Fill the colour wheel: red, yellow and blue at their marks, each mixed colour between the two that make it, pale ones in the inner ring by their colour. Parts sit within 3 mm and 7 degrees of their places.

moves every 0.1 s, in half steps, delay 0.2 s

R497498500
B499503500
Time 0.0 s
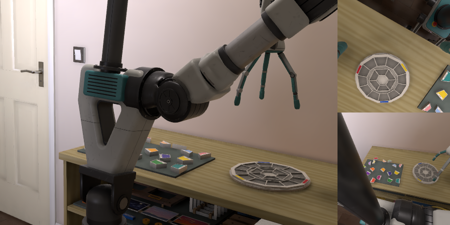C511 R570551565500600500420500560175t500404700i583548700m417548700e568479476

B498512500
B496524500
B494537500
B492548501
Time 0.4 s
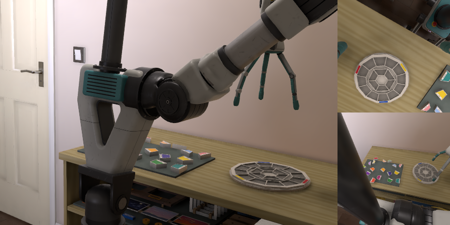C511 R569551566499600500420499560175t500404700i583548700m417548700e566479477

B490556501
B489561501
B489563501
B489564501
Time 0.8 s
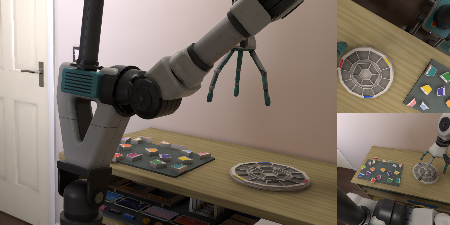C511 R548551577500600500420500559175t500404700i583548700m417548700e548477488

B489562500
B489559500
B490553501
B492546501
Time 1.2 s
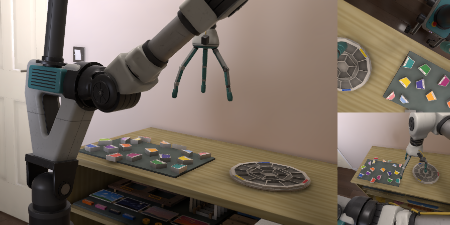C511 R523550590500600500420500559175t500404700i583548700m417548700e524479499

B494535501
B496524500
B498512500
hold
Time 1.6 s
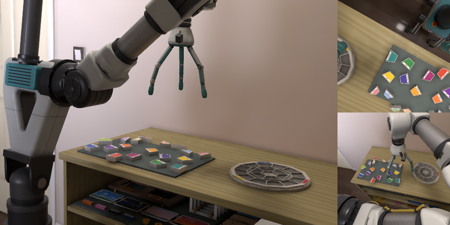C511 R506550599500600500419500559175t500404700i583548700m417548700e505480508

hold
hold
hold
hold
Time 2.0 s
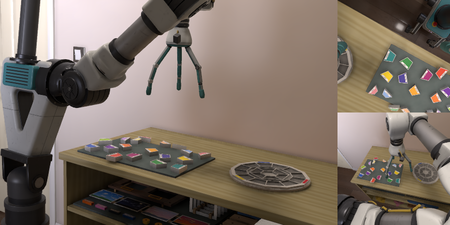C511 R507551598499600500419500559175t500404700i583548700m417548700e504480508

hold
hold
hold
hold
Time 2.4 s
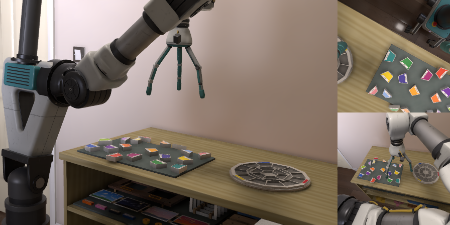C511 R506551598500600500419500559175t500404700i583548700m417548700e504479509

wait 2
R500498497
R507498493503504500500
R519500485503506500500
R532502475506510500500
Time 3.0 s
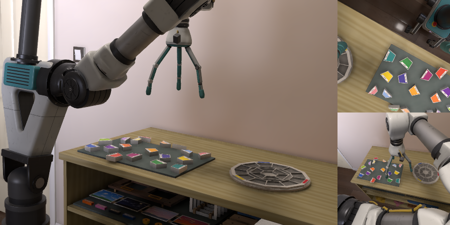C511 R506551598500600500419500559175t500404700i583548700m417548700e504479509

R542506466507512502500
R549512462511514503500
R556520457511516506500
R559530455511516506500
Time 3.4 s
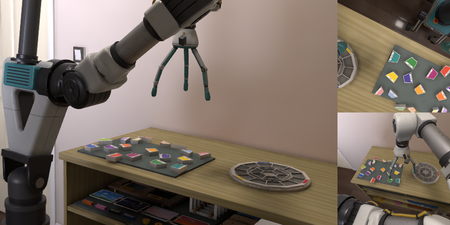C511 R512552594499600503423497564175t500404700i583548700m417548700e505484504

R562542455511516509500
R559554460511516509500
R553566469510514510500e535626461
R547576483508510512500e540634475
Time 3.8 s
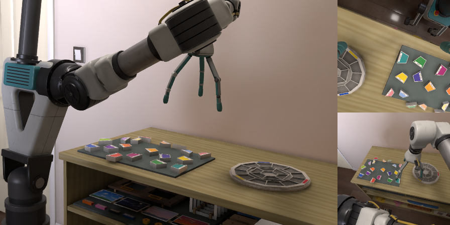C511 R522557587495599511430489570175t500404700i583548700m417548700e509498494

R538586499507506513500e547640497
R528592518505500511500e551642518
R518594539503496511500e554638537
R506592558501490510500e555630558
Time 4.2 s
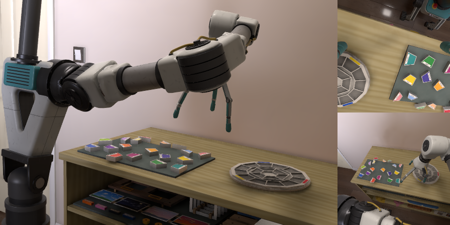C511 R530570585488598517435479573175t500404700i583548700m417548700e515519489

R497586575498486507500e553614576
R487578587497482503500e550596593
R479566597494478497500e548576609
R472554604492476494500e545556617
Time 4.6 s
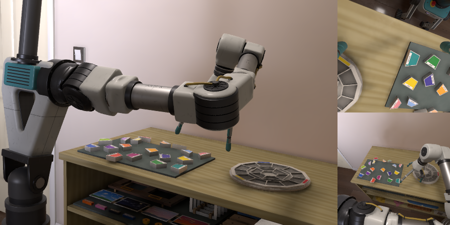C511 R531586594481597517432475569175t500404700i583548700m417548700e524542498

R468544605492476491500e540542623
R468532603490476487500e533526618
R467522595490476484500e526512614
R468512588492478483500e520498605
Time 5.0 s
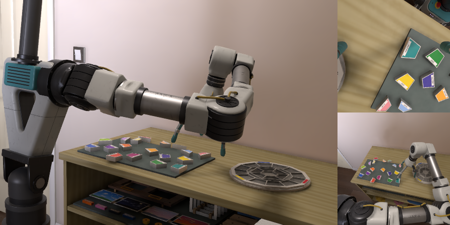C511 R527596611482598510423480560175t500404700i583548700m417548700e532554517

R470504579493480481500e513494595
R474500569493482481500e509488582
R479496556495486483500e505486569
R482494545496488484500e503486555
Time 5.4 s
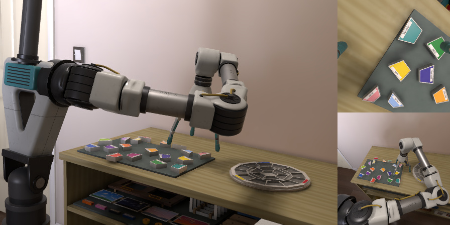C511 R523598625491600503414490551175t500404700i583548700m417548700e536555537

R487494532497492489500e502488540
R491494520497494491500
hold
hold
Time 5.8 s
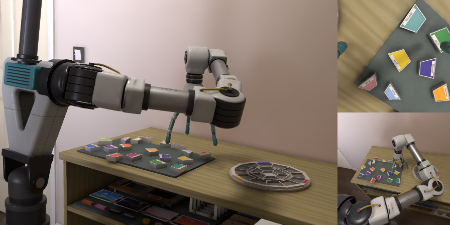C511 R521598632499600500411499545175t500404700i583548700m417548700e537552548

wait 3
R494496500
R493496501
hold
R494496500
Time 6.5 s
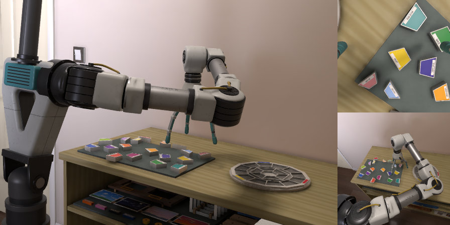C511 R521598633500600500410500544175t500404700i583548700m417548700e537552550

hold
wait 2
Rt500502499i498499499m502499499
Rt500512503i487493504m513493504
Rt500521506i483491505m519489506
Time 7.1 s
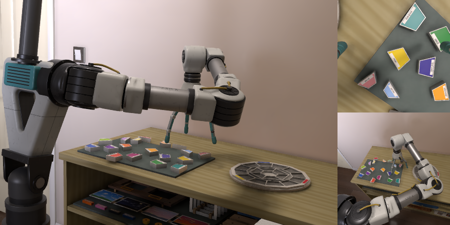C511 R521597633500600500410500544175t500404700i583548700m417548700e537552550

Rt500521505i483490504m519489505
Rt500522504m519489504
Rt500522502i493495500m519489502
Rt500522502i493496500m519489502
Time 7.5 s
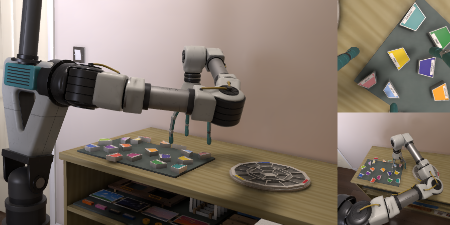C511 R521597633500600500410500544134t500427705i564537704m437536705e537552550

Rt500521500i493496499m519489500
Rt500517499i493496499m515491499
Rt500512498i494496499m511493498
Rt500509498i493496499m508495498
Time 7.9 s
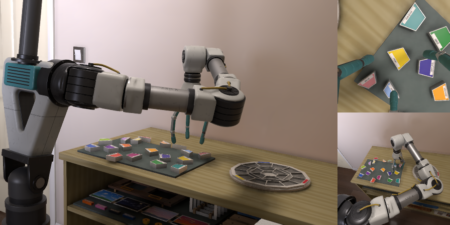C511 R521597633500600500410500544089t500456707i556532704m462522707e537552550

Rt500508497i493496498m507496497
Rt500508497i494497498m506497497
Rt500507497i494497498m506497497
R497504500
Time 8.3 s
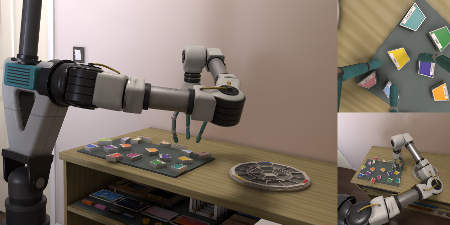C511 R521597633500600500410500544064t500469704i547527702m473515704e537552550

R497516500t500504498i496498499m504498498e502492484
R497538500t500504498m503498498e500494483
R497560500
R497568500m502499499
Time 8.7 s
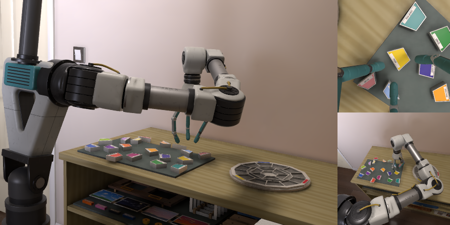C511 R521599633500600500410500544052t500476700i541524700m479512701e537552550

R497556500
R499534499
R496514498
hold
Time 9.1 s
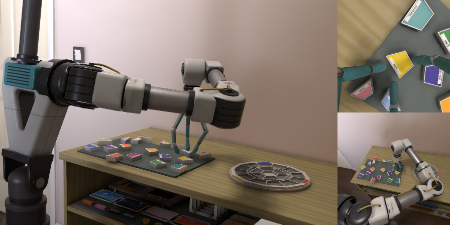C511 R521609633500600500410500544048t500478699i541524700m481511699e537553548

R497500500
hold
hold
R497508500
R497520500
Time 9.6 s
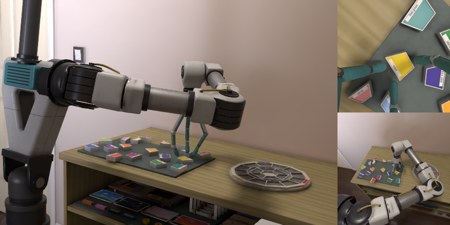C511 R521611633500600500410500544048t500478699i541524700m481511699e537554547

R497526500
R499526499
hold
hold
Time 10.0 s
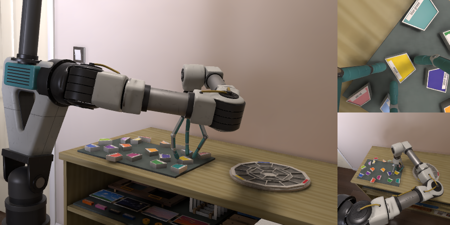C511 R521614633500600500410500544048t500478699i541524700m481511699e537555547

R497500500
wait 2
Rt500505500i494496500m505497500
hold
Rt500505500m505497500
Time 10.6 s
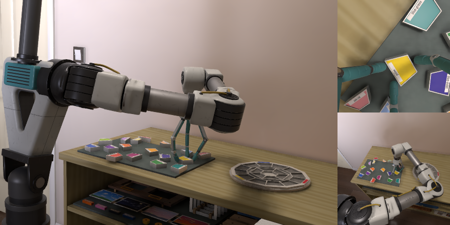C511 R521616633500600500410500544047t500478699i540524700m481511699e537556546

Ri497499500
Rt500504500i496498499
Rt500505500i494497499m503499500
Rt500505500i493496499m504499500
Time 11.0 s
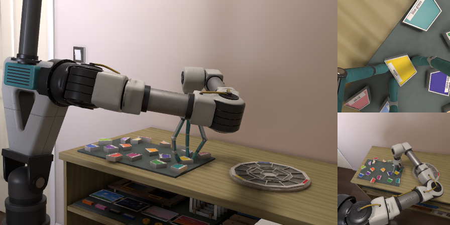C511 R521616633500600500410500544037t500483700i536521700m486508700e537556547

Rt500504499i493495499
Ri493494499
Rt500501498i492493499m503501499
hold
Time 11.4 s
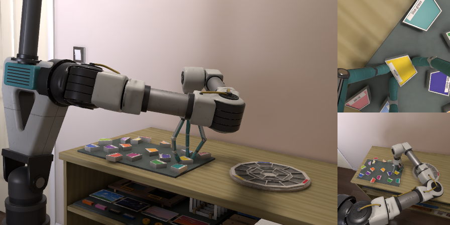C511 R521616633500600500410500544034t500486700i536521700m487507700e537556547

hold
hold
hold
R497478500
R499458499
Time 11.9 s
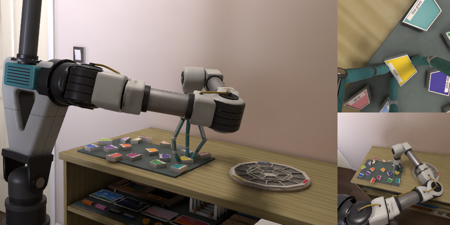C511 R521616633500600500410500544034t500485699i536520700m488507700e537556547

R503442494
R506440489500498500500
R507456490
R503474494
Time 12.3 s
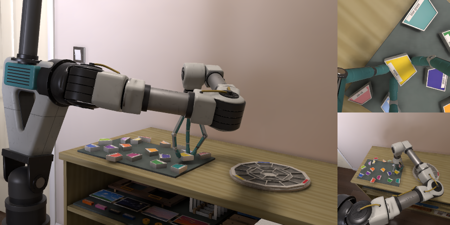C511 R521611633500600500410500544034t500485699i536520700m488507700e537554547

hold
hold
hold
R499496496500496500500
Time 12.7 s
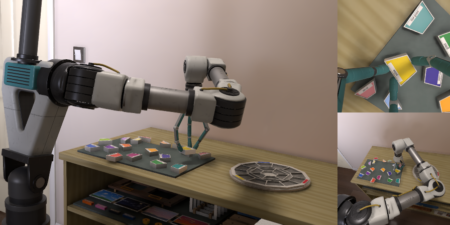C511 R522606631500600500410500544034t500485699i536520700m488507700e537552546

R503496494500490500500
R509498486500474500500
R519498479500456500500
R528498468501436499500
R535496461501422499500
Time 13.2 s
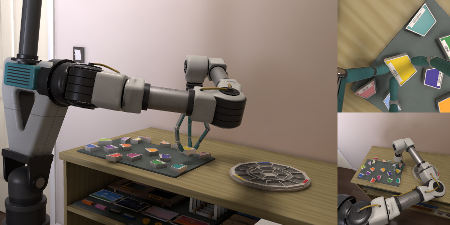C511 R523606630500600500407500536034t500485699i536520700m488507700e537552544

R539496457500414500500
R541496456500410500500
R542498457499408499500
R541498456499408499500
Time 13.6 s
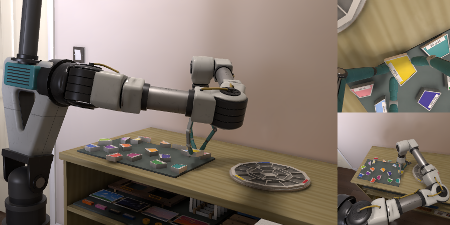C511 R528606625500600500400500499034t500485699i536520700m488507700e537551538

R539496457499408499500
R541496456500408500500
R541496456500408500500e491486450
R541498456500408500500
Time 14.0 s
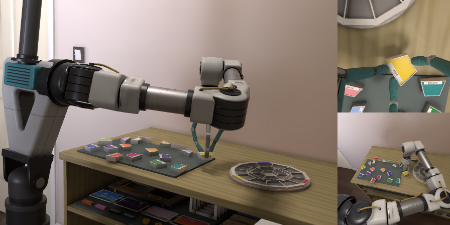C511 R536606618500600500414500449034t500485699i536520700m488507700e536550531

R541498456500408500500
R541496456501408499500
R541496456501406499500
R541496456501406499500
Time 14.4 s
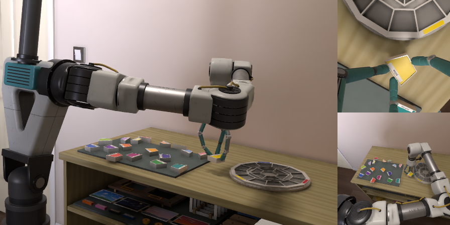C511 R543606611500600500451500413034t500485699i536520700m488507700e535548523

R541496458499408499500
R542498457499408499500
R542498457499408499500
R541500456500408500500
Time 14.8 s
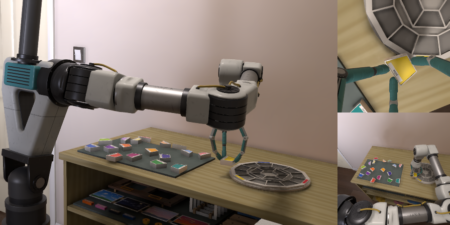C511 R550606603500600500502500400034t500485699i536520700m488507700e533547517

R539502457500410500500
R538506458500414500500
R532510464500426500500
R523512472499440499500
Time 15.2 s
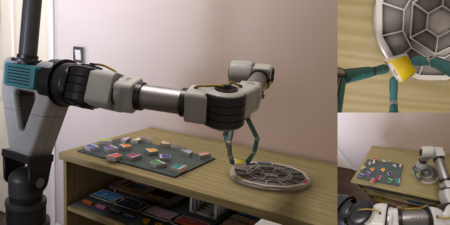C511 R558606596500600500552500415034t500485699i536520700m488507700e531546512

R515510483500462497500
R506506492501478499500
R502502496
hold
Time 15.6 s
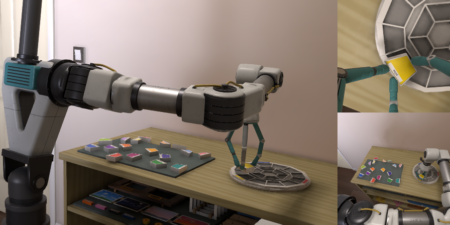C511 R563609591500600500580500441034t500485699i536520700m488507700e530546508

hold
hold
R496504501
R496512504
R496522504
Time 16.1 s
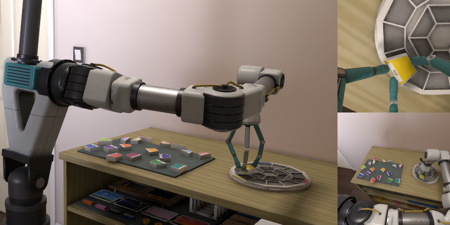C511 R563609591500600501582500443034t500485699i536520700m488507700e529546508

R496526504
R496526501
R497520500
hold
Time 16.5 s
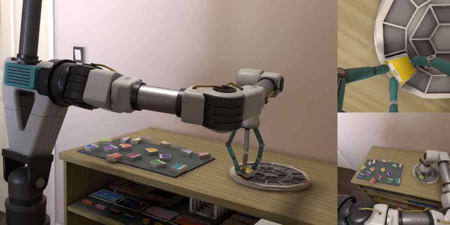C511 R563613591500600500582500443034t500485699i536520700m488507700e529546508

hold
hold
R497498500t500494500i505503500m495503500
Rt500495500i508505500m496502499
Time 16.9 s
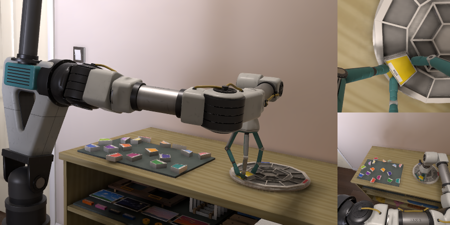C511 R563616591500600501582500443034t500485699i536520700m488507700e529547508

Rt500495500i508505500
Rt500497500i504503500m496503500
Ri498500500m497502501
Rt500499501i497499500
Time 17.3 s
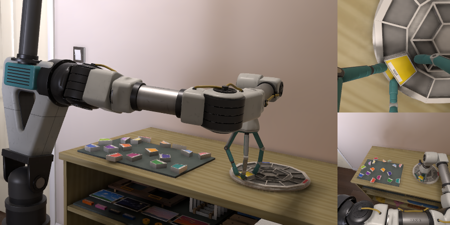C511 R563616591500600501582500443046t500480699i543524700m484509699e529547508

Ri497499500
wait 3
R497490500
R496480501499502499500
R490468504499504499500
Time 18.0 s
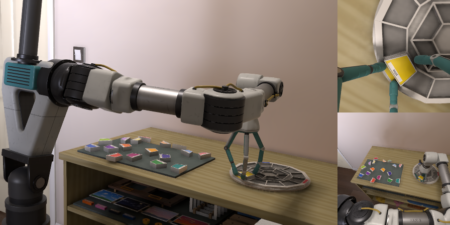C511 R563616591500600501582500443048t500478700i541524700m481511700e529547508

R480458508500510500500
R456454523500524500500
R430456537500540500500
R398468556500558500500e512498530
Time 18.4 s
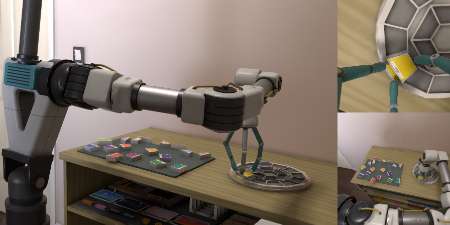C511 R562611592500600500580500440048t500478700i541524700m481511700e530546509

R375480566499572501500
R361488572499580501500
R355494574500582500500
R355496577500584500500
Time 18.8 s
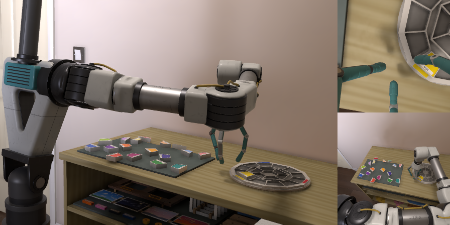C511 R545606601500600500556500417048t500478700i541524700m481511700e531546513

R355496577501584501500
R355498577501586501500e519516601
R354498576501586501500
R354498576500586500500
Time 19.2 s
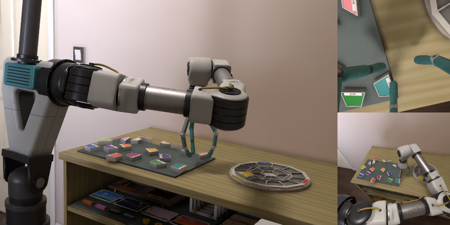C511 R522606614501600500512500401048t500478700i541524700m481511700e535549526

R354498576501586501500
R355498577501586501500
R354498576501584501500e487494640
R354498576500584500500e477484647
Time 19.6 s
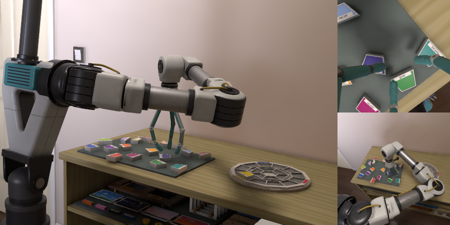C511 R498606627501600500464500407048t500478700i541524700m481511700e537552547

R354496576500584500500e465478649
R354498576500586500500e456470648
R355498577501586501500e446474643
R355498577501586501500e435480640
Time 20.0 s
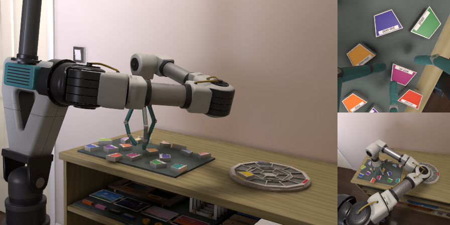C511 R474606640501600500425500434048t500478700i541524700m481511700e534551573

R355502574501584501500
R358506575501584501500
R365512570501580501500
R384518561501568501500
